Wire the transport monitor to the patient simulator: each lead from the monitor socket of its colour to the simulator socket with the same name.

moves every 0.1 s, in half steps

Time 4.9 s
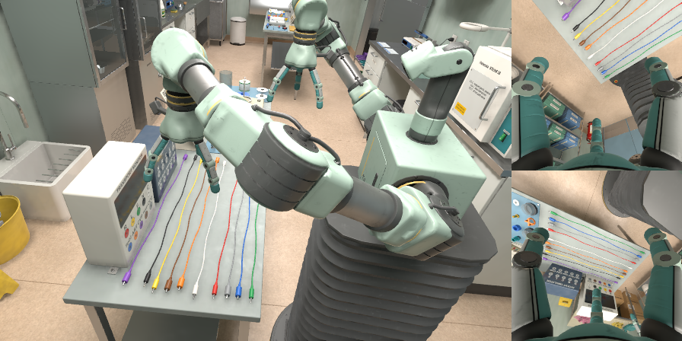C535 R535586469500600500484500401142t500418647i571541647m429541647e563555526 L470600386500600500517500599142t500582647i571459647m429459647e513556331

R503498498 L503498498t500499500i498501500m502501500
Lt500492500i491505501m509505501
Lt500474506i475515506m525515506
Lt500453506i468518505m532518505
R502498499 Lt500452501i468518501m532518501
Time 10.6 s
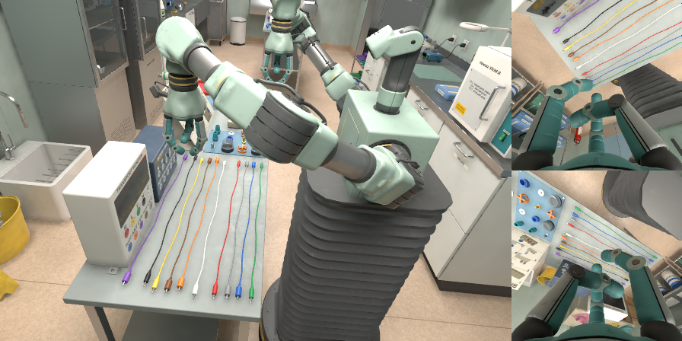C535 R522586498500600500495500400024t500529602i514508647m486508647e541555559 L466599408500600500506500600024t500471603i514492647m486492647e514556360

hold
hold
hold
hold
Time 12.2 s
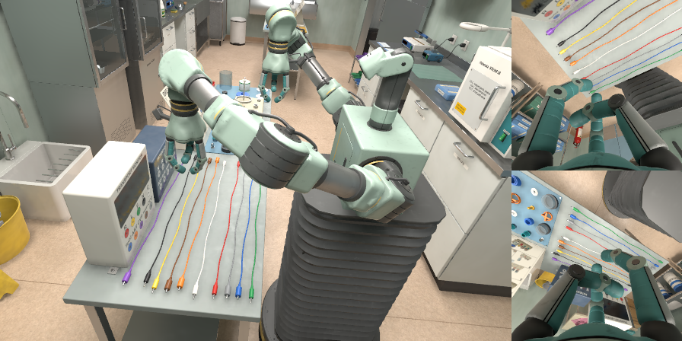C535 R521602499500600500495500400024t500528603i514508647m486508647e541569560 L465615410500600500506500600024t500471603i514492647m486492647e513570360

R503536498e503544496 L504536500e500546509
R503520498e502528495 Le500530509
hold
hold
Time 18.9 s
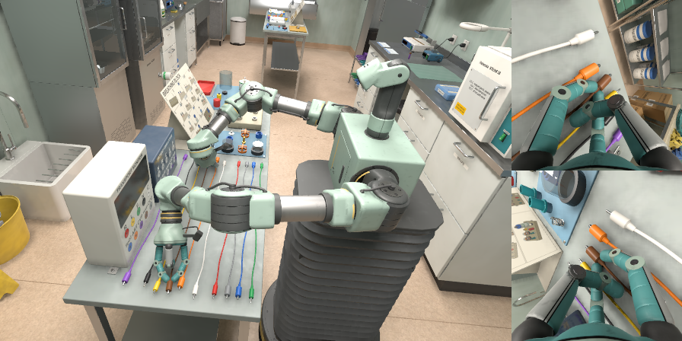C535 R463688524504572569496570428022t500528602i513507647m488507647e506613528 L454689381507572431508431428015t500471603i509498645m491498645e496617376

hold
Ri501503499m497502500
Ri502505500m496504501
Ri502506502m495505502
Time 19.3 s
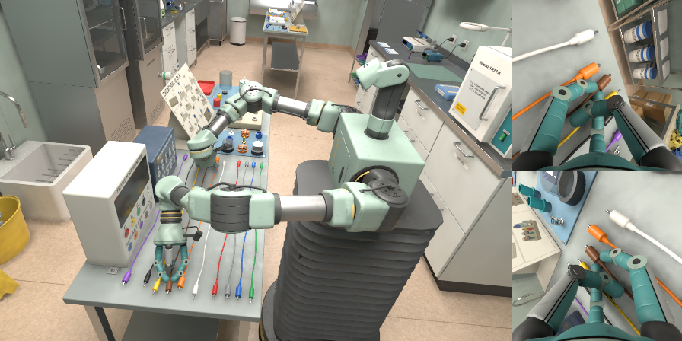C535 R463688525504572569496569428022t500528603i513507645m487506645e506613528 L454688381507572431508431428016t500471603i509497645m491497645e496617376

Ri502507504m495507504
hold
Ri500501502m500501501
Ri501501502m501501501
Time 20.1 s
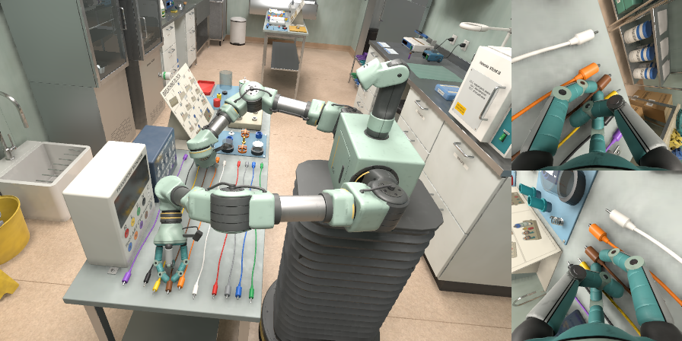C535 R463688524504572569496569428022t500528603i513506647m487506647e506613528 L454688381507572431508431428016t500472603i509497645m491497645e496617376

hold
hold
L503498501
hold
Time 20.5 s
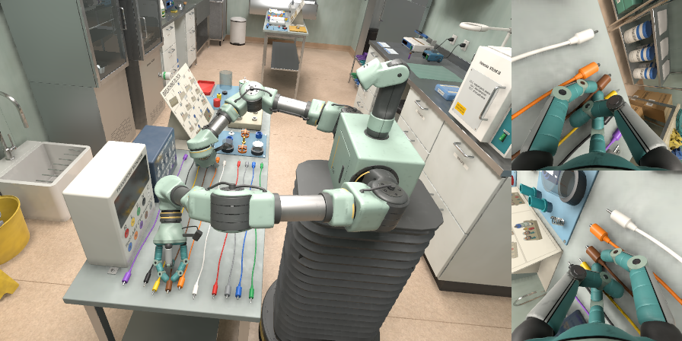C535 R462688525503572569496569428023t500528602i514507646m488507646e506613528 L454688381507572431508431428016t500471603i509497645m491497645e496617376

hold
hold
Ri487493495m513492493
Ri480489490m519489489
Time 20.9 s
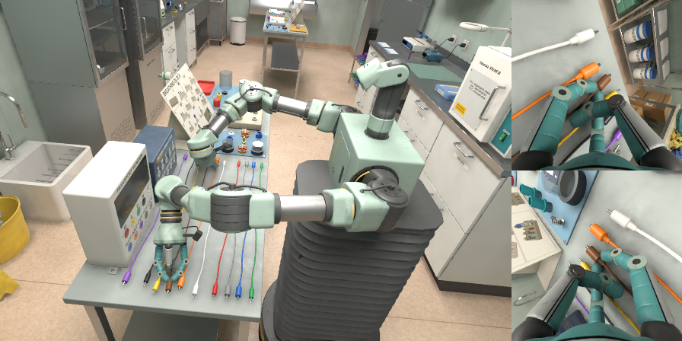C535 R463688525504572569496569428021t500529602i513507646m490507646e506613528 L454688381507572431508431428016t500471603i509497645m491497645e496617376

Ri482491491m516490490
Ri485496493m514495492
Ri486499494m514498493
hold
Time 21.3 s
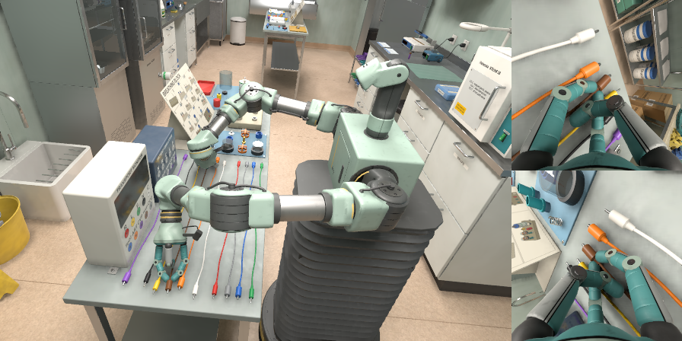C535 R463689524504572569496569428015t500528603i510501645m491501644e506613528 L454688381507572431508431428016t500471603i509497645m491497645e496617376

hold
hold
hold
hold
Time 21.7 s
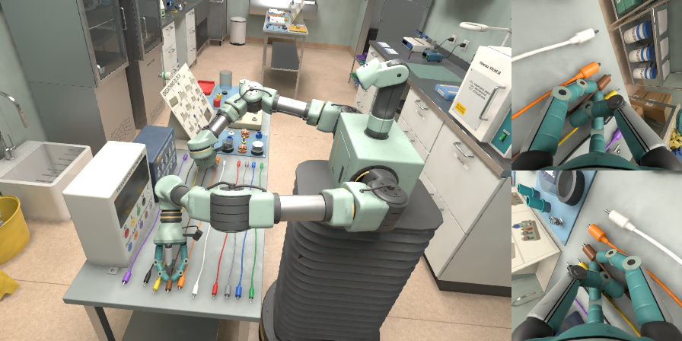C535 R463689524504572569496569428015t500528602i510502645m491501644e506613528 L454688381507572431508431428016t500471603i509497645m491497645e496617376

hold
R502476492500496500500 L504476507500506500500
R502452483500488500500 L504452516500512500500
R501422470500478500500 L506422531500524500500
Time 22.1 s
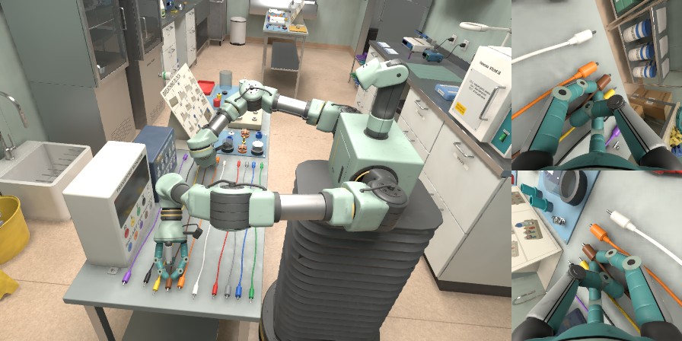C535 R463686523502572569498569428015t500528603i510502645m492501644e506611528 L454685382505572431506431428016t500472603i509497645m491497645e497614376

R503408460500466500500 L508408544500534500500
R503408455500456500500 L508410552500546500500
R502424453500450500500 L508424555500554500500
R501448456500446500500 L507450553499558498500
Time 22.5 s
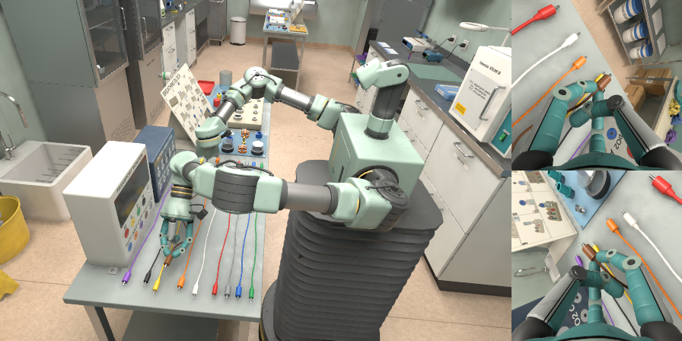C535 R462671516486572568515569429015t500528602i510502645m492501644e509598528 L454671390488572432488431429016t500471603i509497645m491497645e498602376

R500468459500444500500 L504468553500560500500
R499482464500444500500 L503482551500560500500
R497488465500444500500 L503488551502560499500
R498492467500444500500 L505492550500560500500
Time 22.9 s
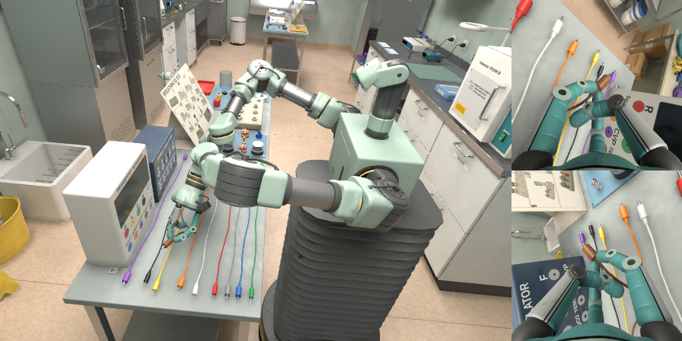C535 R461667509464572559538569438015t500528602i510502645m492501644e511594531 L454667400464572440463430438016t500471603i509497645m491497645e500596375

R499494466500444500500 L504496548500560500500
R497498465500444500500 L503498551500560500500
R494500464500444500500 L500498553502560499500
R489504460499444498500 L496502555502558499500
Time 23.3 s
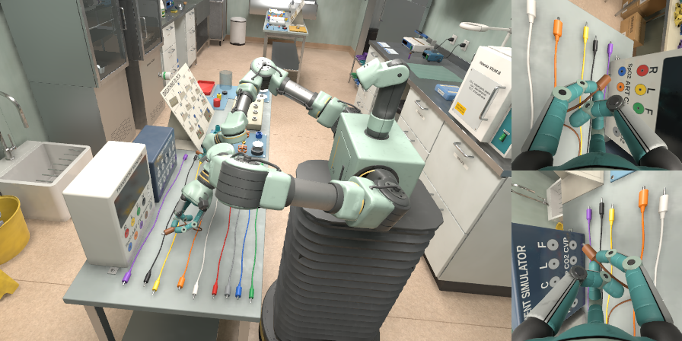C535 R459666503446572544556569455015t500528603i510502645m492501644e513593536 L454666409446572457443431456016t500471603i509497645m491497645e501596372

R487508459499444498500 L491508558503558501500
R481514458500444500500 L486514558501558502500
R478518460498448501500 L484518557500556500500
R471522464498452501500 L475522550500550500500
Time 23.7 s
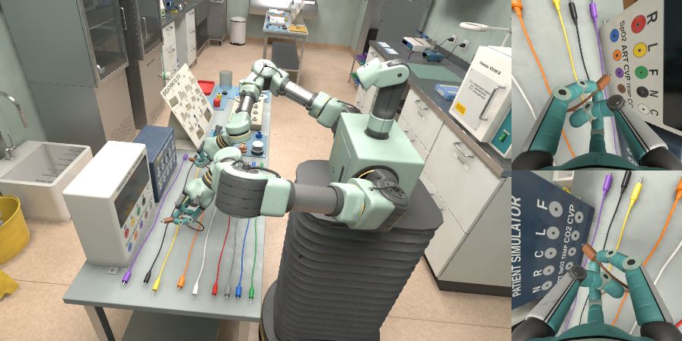C535 R456669495435572523568569476015t500528602i510502645m492501644e515597541 L451669420434572479431431478016t500471603i509497645m491497645e501599369

R464526467498458501500 L471526546500544500500
R457528476500466500500 L461530537501536502500
R455530481500472500500 L458530528501530502500
R461526487500480500500 L461526520501522502500
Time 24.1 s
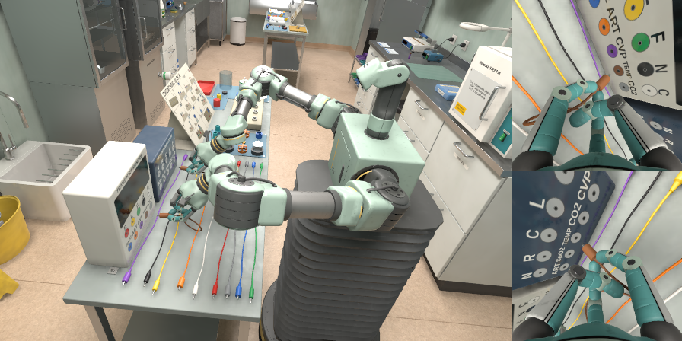C535 R448674490432573508572569492015t500528603i510502645m492501644e515604544 L445674428431572495428431495016t500472603i509497645m491497645e500605367

R470520491500486500500 L470520512500516500500
R484510495500492500500 L483510507
R494502497
hold
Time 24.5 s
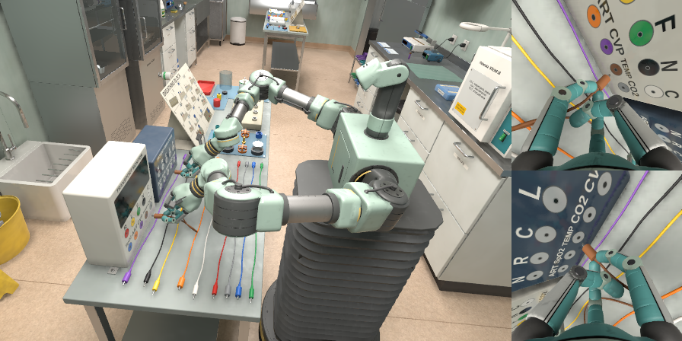C535 R444677488432573504573568497015t500528602i510502645m492501644e514607544 L440677430431572500428431500016t500471603i509497645m491497645e499609367

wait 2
L502498499
hold
R497498502 L497498499501502502500
R488502502500498500500 L490498499501506506500
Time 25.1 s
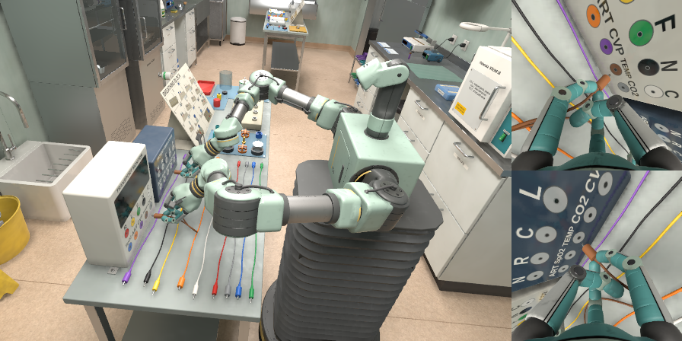C535 R443677489432573504573569497015t500528603i510502645m492501644e514607544 L440677430431572500428431500016t500472603i509497645m491497645e499609367

R481502503499498498500 L483498498502506508500
R482502501 L483500498
R484498500 L484498500
R484498500 L485498502
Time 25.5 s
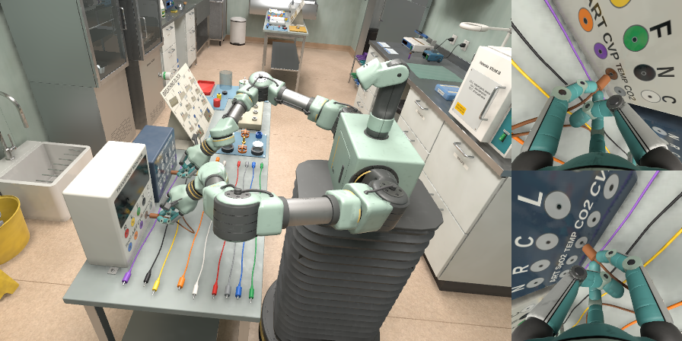C535 R440678489432574503573568497015t500528602i510502645m492501644e513608544 L436678430428570502430428501016t500471603i509497645m491497645e499611366

R487496501 L488496502
R493496499
R496496500 L496496500
hold
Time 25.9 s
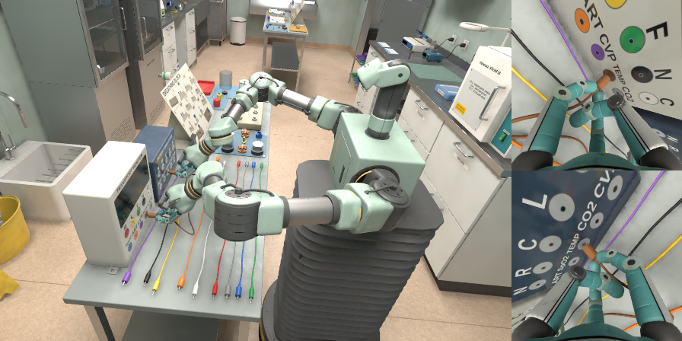C535 R439678489432574502574568497015t500528602i510503645m492501644e513609543 L435677430429570502430429501016t500471603i509496646m491497645e499612366

L497498499
hold
hold
hold
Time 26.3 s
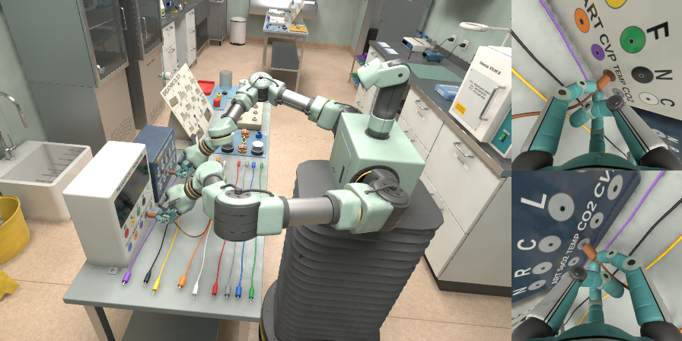C535 R439678489432574502574568497015t500528603i509503645m492501644e513609543 L435677430429570502430429501016t500471603i509496646m491497645e499612366

hold
hold
R490496503 L491496500
R483494502 L484494500
R477492504 L478494501
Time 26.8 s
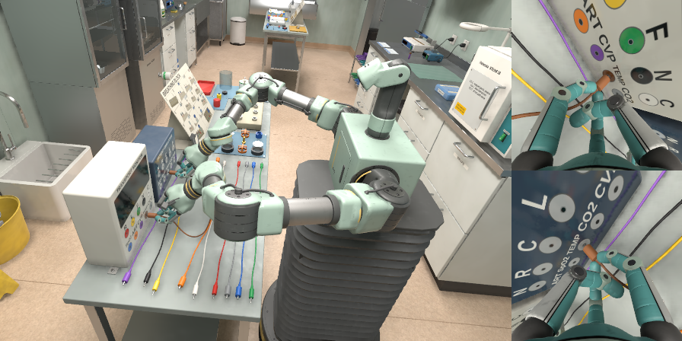C535 R438678489433574502574567497016t500528602i509504645m491503645e513609543 L435677430429570502430429501016t500471603i509495646m491496646e499612367

R472490504 L474492498
R468490504e494494485 L472492499
R466490505i487492493m514493492e495494487 L470492499
R470488503i487492493m514492492e497494490 L475492500
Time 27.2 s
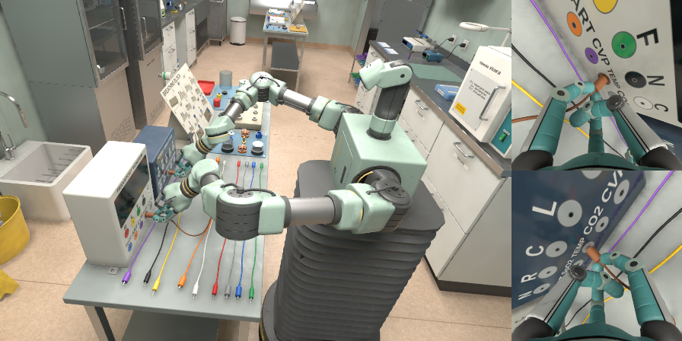C535 R436677489433574502574567497019t500528603i509509646m491507645e512608541 L432676431429570502430429502019t500472603i509492646m491492646e499612368

R477490504e498500497 L478488498i486507492m513508493
Lm513508493
hold
hold
